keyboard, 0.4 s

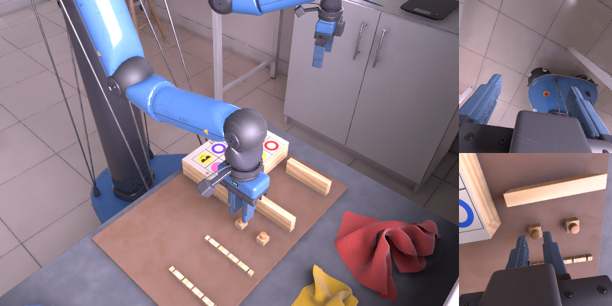R 26 671 529, -1 100 0, 74 1 -67, 23. L 287 635 1106, 0 100 0, -43 0 -90, 94. Base. Camera 1490, 0 69 72, 100 0 0

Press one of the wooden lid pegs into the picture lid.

R> f3
